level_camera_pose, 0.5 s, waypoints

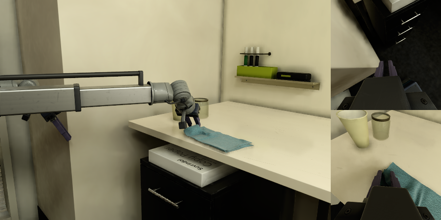R 113 300 1084, 28 66 70, 93 0 -37, 24. L -391 349 1077, 49 86 13, 25 0 -97, 13. Camera 1068, 0 22 98, 100 0 0
R528575521528566570593500463024 L402587519549586513525500403013

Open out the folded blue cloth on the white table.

R528578521526571566593500463021
